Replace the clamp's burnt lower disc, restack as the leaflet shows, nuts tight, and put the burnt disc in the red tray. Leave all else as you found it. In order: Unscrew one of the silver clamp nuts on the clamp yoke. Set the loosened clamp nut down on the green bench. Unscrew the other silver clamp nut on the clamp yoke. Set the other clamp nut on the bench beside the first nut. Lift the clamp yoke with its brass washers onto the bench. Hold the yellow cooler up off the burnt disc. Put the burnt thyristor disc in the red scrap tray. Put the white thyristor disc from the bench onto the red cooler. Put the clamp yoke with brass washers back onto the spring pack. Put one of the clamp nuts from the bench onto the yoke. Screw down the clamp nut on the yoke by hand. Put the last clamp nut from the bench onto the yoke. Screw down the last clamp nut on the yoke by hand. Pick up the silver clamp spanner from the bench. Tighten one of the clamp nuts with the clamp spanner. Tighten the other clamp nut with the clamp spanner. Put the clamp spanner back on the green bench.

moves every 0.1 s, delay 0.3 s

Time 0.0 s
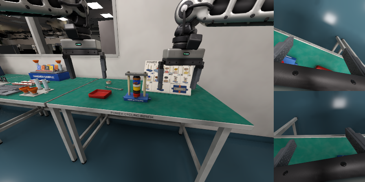C522 R533530329500600500400500496110e583488278 L450523338500600500400500496110e421486274 E498522

hold
R500498500 L500498500
R500494500e500494500 L500494500e500494500
R500489500e500488500 L500489500e500488500
R500483500e500482500 L500484500e499482500
R500479500e500479500 L500479500e500480500
R500474500e499478500 L500474500e502478500
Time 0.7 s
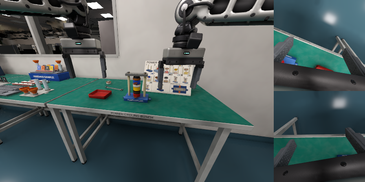C523 R533530329500600500400500496110e583488278 L450523338500600500400500496110e421485274 E498522

R500475500e499478500 L500475500e502479500
R500478500e500479500 L500478500e501479500
R500479500e500479500 L500480500e500479500
R500479500e500479500 L500479500e500479500
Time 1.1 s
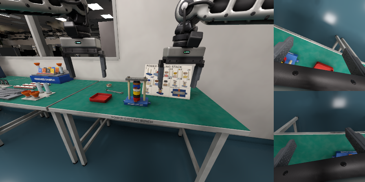C522 R533528329500600500400500496110e582488278 L450521338500600500400500496110e422485275 E498522

R500479500e500479500 L500478500e500479500
R500479500e500479500 L500478500e500479500
R500480500e500479500 L500480500e500479500
R500479500e500479500 L500480500e500479500
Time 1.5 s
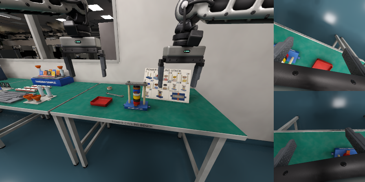C522 R533528329500600500400500496110e582488278 L450521338500600500400500496110e422485275 E498522

R500479500e500479500 L500479500e500479500
R500479500e500479500 L500479500e500479500
R500480500e500479500 L500480500e499480500
R500479500e500479500 L500480500e500480500
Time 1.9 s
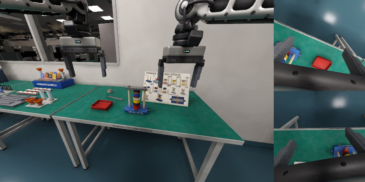C522 R533528329500600500400500496110e582488278 L450521338500600500400500496110e422485275 E498522

R500479500e500480500 L500479500e500480500
R500481500e501480500 L500480500e500480500
R500481500e501480500 L500480500e500479500
R500481500e501480500 L500482500e499479500
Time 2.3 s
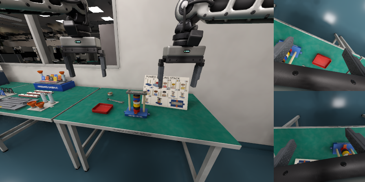C522 R533528329500600500400500496110e582488278 L450521338500600500400500496110e422485275 E498522

R500484500e502480500 L500485500e497480500
R500491500e502486500 L500491500e497486500
R500497500 L500496500
hold
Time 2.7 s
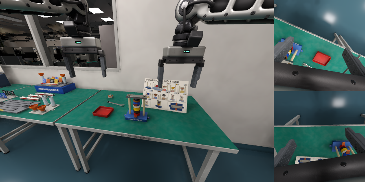C522 R533529329500600500400500496110e583488278 L450522338500600500400500496110e421486275 E498522

hold
hold
hold
B501500501
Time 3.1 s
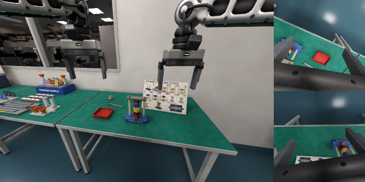C523 R533530329500600500400500496110e583488278 L450523338500600500400500496110e421486274 E498522

B505500507
B514500517
B524501528
R499501503 B533501539
L498501502 B541502549
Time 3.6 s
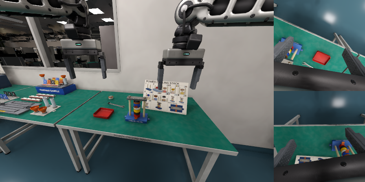C522 R533530329500600500400500496110e582488280 L450523338500600500400500496110e420486275 E498522

R499500501 B549502558
B555503566
L499501501 B560504572
B563505576
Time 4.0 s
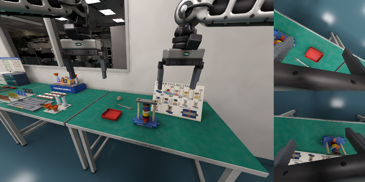C522 R533530329500600500400500496110e581488283 L450523338500600500400500496110e419486276 E498522

R498500500 B565505579
L499500500 B566505580
B566505579
B564504576
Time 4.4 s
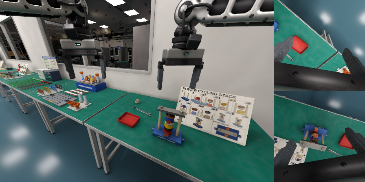C522 R533530329500600500400500496110e580488284 L450523338500600500400500496110e418486275 E498522

B560504573
R500499499 B555504567
B550503560
B543502551
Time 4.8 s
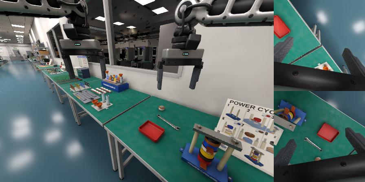C523 R533530329500600500400500496110e581488283 L450523338500600500400500496110e419486275 E498522

B534501542
R501499498 L501499499 B525501531
B516500520
B508500509
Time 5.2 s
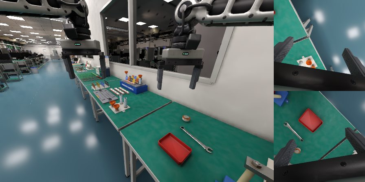C523 R533530329500600500400500496110e582488280 L450523338500600500400500496110e420486274 E498522

R502500499 L502499499 B502500499
B499500490
B499500482
B500500474
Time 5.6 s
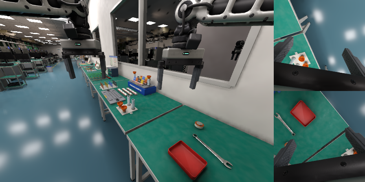C523 R533530329500600500400500496110e583488277 L450523338500600500400500496110e421486274 E498522

R501500500 L501501501 B500500467
R501500500 B500500460
B500500453
B499500447
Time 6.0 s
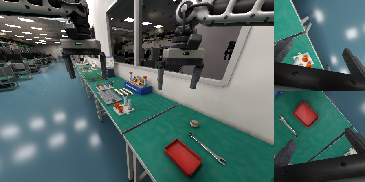C522 R533530329500600500400500496110e584488276 L450523338500600500400500496110e422486276 E498522

L501500501 B499500441
R501500499 B499500435
B499500430
B499500427
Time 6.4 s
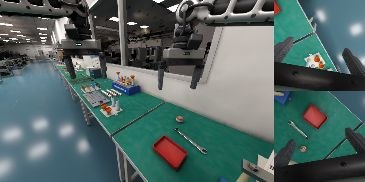C523 R534530329500600500400500496110e585488275 L451523338500600500400500496110e423486276 E498522

B499500423
B498500420
B498500417
B499500416
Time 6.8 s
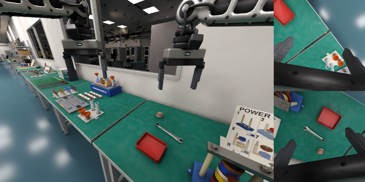C522 R534530328500600500400500496110e585488275 L451523338500600500400500496110e423486277 E498522

B499500415
L500500500 B499500415
B498500416
B498500417
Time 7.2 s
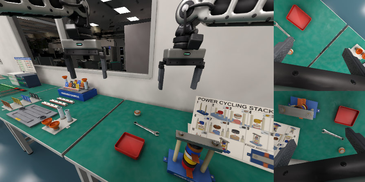C522 R534530328500600500400500496110e585488275 L451523338500600500400500496110e423486277 E498522

B499500419
B499500422
B499500426
B499500430
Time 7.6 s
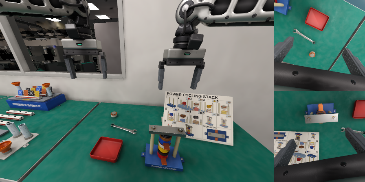C522 R534530328500600500400500496110e585488275 L451523338500600500400500496110e423486277 E498522

B499500434
B499500439
B499500445
B499500452
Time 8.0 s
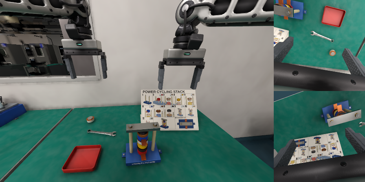C522 R534530328500600500400500496110e585488275 L451523338500600500400500496110e423486277 E498522

L499500500 B499500459
R499500501 B499500465
B499500472
R499500500 L499500500 B500500480
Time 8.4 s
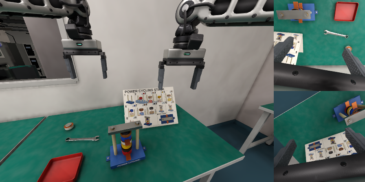C522 R534530328500600500400500496110e584488276 L451523338500600500400500496110e422486276 E498522

B500500488
R499500500
L499500499
hold
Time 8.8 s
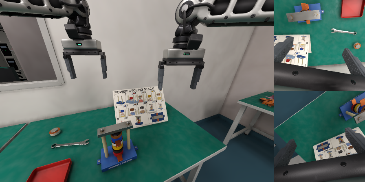C522 R534530329500600500400500496110e583488278 L451523338500600500400500496110e421486275 E498522

hold
hold
E503503
E518521
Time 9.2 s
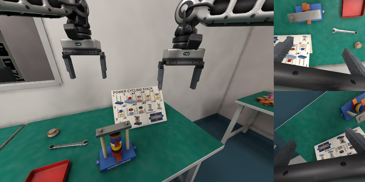C522 R533530329500600500400500496110e583488278 L450523338500600500400500496110e421486274 E498522

E542550
E564576
E571586
E559571
hold
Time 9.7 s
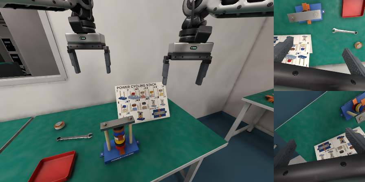C529 R543528325500600500400500506110e587486270 L461520342500600500400500506110e426483282 E503529

hold
hold
hold
hold
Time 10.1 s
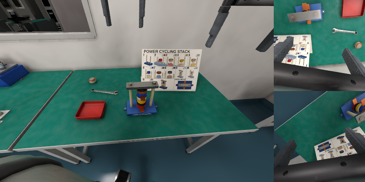C545 R564522314500600500404500529110e595480250 L489514350500600500404500529110e440477300 E517545

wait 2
R497509500503509503497 L502514497500497500487e492505504
R495520501507520506500 L505529493500493500460e486508507
R492532501509531512495 L508547490500489500500e485509507
R490540501511538517489 L511559487500486500473e486514511
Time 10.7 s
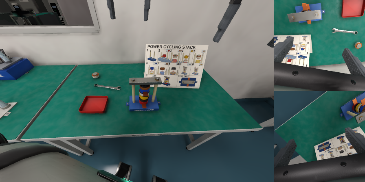C546 R565522314500600501405500531110e596480249 L490515350500600500404500529109e440478301 E517546

R488544500510539522500 L512566485500485499500
R487544501509538525495e532529478 L512564486500485499487
R487544501506535529500e533538481 L509553488500487500500e499516512
R488543501505532532494e532545482 L507537491500491500500e499515511
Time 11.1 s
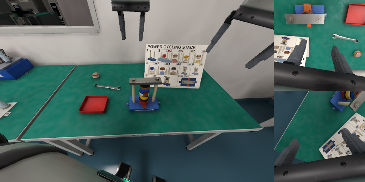C546 R561536314485597518432477569096e606485240 L494537346499600500401499512043e434483306 E517546

R488542501503530533500e530551482 L504519496
R487541500502528535495e525554483 L501506499500499499500
R488540500501525537500e519552483 L500500500
R490539500500523536495e514547484
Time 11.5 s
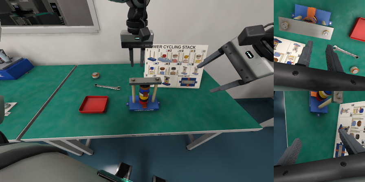C546 R556555315460582540489452587085e619503232 L498557341500600500400500496030e434489309 E517546

R492533500499518531500e508540490
R494526500500514525500e505532494
R496522501500512521496e502531495 Le501499500
R496518500500509517500e501532494 Le500500500
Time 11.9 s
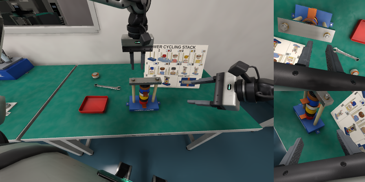C546 R551572315441556558544461581075e625523227 L498557341500600500400500496030e434489310 E517546

R497514500500506513500e500533492 Le500500500
R497511500501505511500e498533490 Le499500500
R497511499500505510500e496532489
R498511499500505509500e495532488
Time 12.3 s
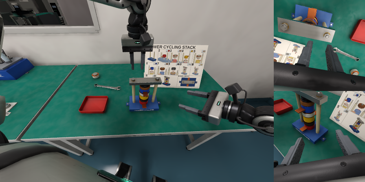C546 R549580315437538567564477573071e626536224 L498557341500600500400500496030e434488309 E517546

R498511500500506510497e494533488
R498513500500506511500e490533487
R498514500500506512500e488534486
R499513500501506512500
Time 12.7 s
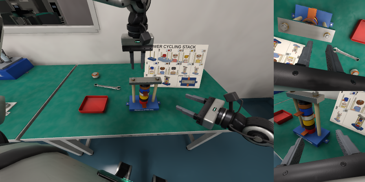C546 R548584315437529572572487568070e624549219 L498557341500600500400500496030e434488309 E517546

R500508500500504507500
R500503500
hold
R499501499500500500500
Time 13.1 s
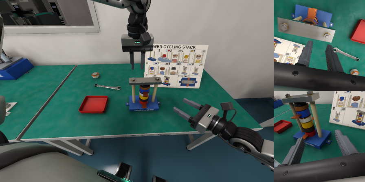C546 R547590315439518578579500562068e620561215 L498557341500600500400500496030e434488310 E517546

hold
R500500500
hold
hold
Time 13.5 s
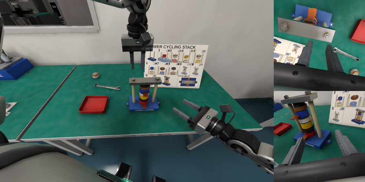C546 R547590314440518578579500561068e620562214 L498557341500600500400500496030e434488309 E517546

L496510498
L491521495500499500496
L487529495
L488531495500500500497e487517508
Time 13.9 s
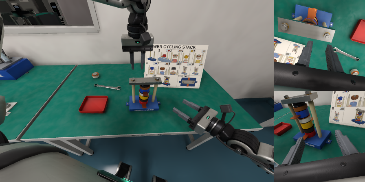C546 R547590315440518578579500561068e620562214 L498557341500600500400500496030e433489310 E517546

L493524497e491517508
L498515499
L500506499
L500502499
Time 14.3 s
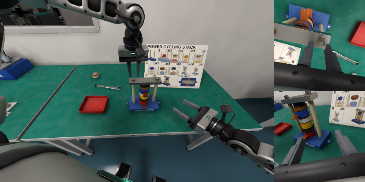C546 R547590315440518578579500561068e620562214 L493569339500600500400500495025e429495312 E517546

hold
hold
L500500500500500500475
hold
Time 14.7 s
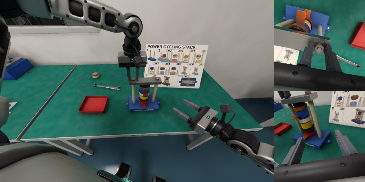C546 R547590315440518578579500561068e620562214 L493572339500600500400500495025e429496313 E517546

hold
hold
L500500500500487500500
L500500500500465500500e500502501
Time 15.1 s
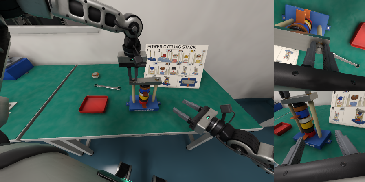C546 R547590315440518578579500561068e620562214 L493572339500600500400500495016e429496313 E517546

L500500500500449500500
L500500500499444500500e500500500
L500500500500456500500
L500500500500478500500e498502501
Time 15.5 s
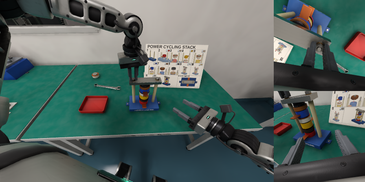C546 R547590315440518578579500561068e620562214 L493572339500600500411500454016e429495313 E517546

hold
hold
hold
hold
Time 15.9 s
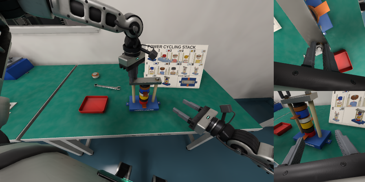C546 R547590315440518578579500561068e620562214 L493572339500600500437500422016e429496313 E517546

L500500501500497500500
L500500501500478500500
L500500501500458499500e500499499
L500500500500448499500
L499500500500446500500e499500500
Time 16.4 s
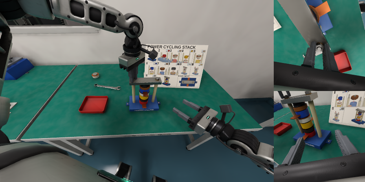C546 R547590315440518578579500561068e620562214 L493572339500600500447500415016e429496313 E517546

L499500500500446500500
L499500500500446500500e500499500
L499500500500446500500e499502501
L499500499499446500500
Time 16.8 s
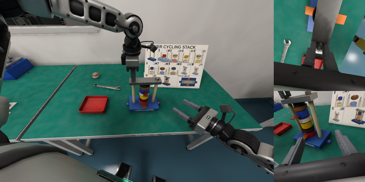C546 R547590315440518578579500561068e620562214 L493572339500600500522500403016e429495312 E517546

L500500499499446500500e500501500
L500500499500446500500
L500500499500446500500e500501500
L500500499499447500500
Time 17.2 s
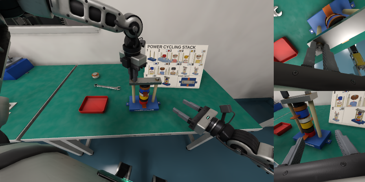C546 R547590315440518578579500561068e620562214 L493572339500600500585500448016e429495313 E517546

L500500499499447500500e500499500
L501500499500446500500e499502501
L501500499500446500500
L501500499500446499500e498502501
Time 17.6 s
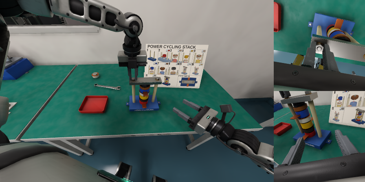C546 R547590315440518578579500561068e620561214 L493572339500600500597500524016e429495312 E517546

L501500499500446499500
L501500499500446499500
L502500499500446499500
L502500499500450499510
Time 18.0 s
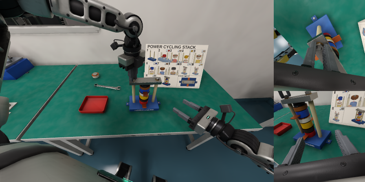C546 R547590315440518578579500561068e620562214 L492572339499600500551500586016e429495312 E517546

L502500500500468499509
hold
hold
L499500500500504500500
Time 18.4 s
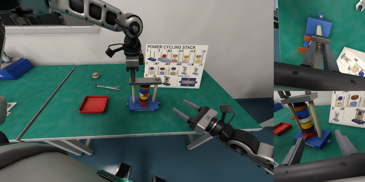C546 R547590315440518578579500561068e620562214 L493572339500600500487500599025e431492311 E517546

L500500500500522500500
L500500500500543500500
L500500500500553500500
L500500500500554500500
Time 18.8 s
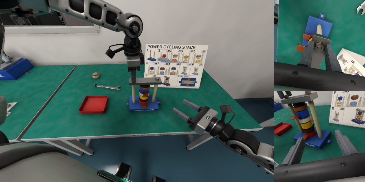C546 R547590315440518578579500561068e620562214 L493572339500600500498500600025e431492311 E517546

L500500500500554500500e496509503
L500500500500555500500
L500500500501555500500
L500500500501554500500
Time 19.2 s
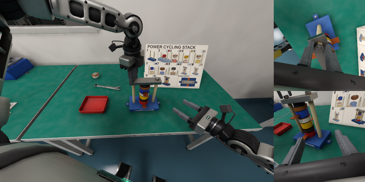C546 R547590315440518578579500561068e620562214 L493572339500600500569500572025e428497313 E517546

L500500500500554501500
L500500500500555501500e498507503
L500500500500555500500
L500500500500554500500
